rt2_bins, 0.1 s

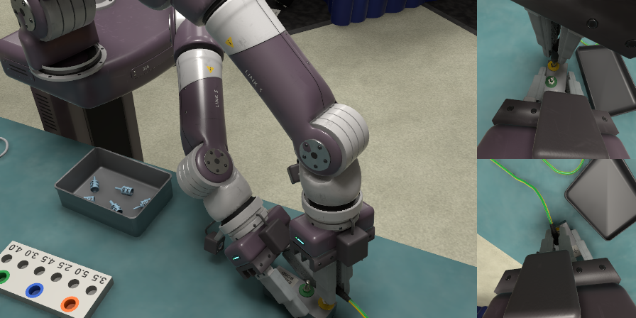R 611 -296 70, 18 -9 -98, -44 -90 0, 13. L 579 -298 28, 80 -10 -59, -13 -99 -1, 40. Camera 703 -685 638, -39 64 -67, 85 52 0

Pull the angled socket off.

0 128 128 130 128 128 128 255 128 128 128 128 128 128 254
